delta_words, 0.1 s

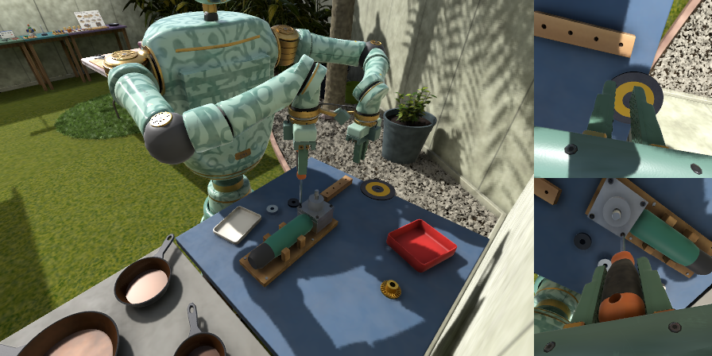R 67 377 573, -1 100 -1, -3 -1 -100, 30. L 268 472 746, 0 100 0, 74 1 68, 17. Base. Camera 585, -3 58 81, 100 5 0

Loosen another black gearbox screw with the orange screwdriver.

R left 1 down 2 ccw 24 close 30 L right 0 B500500500
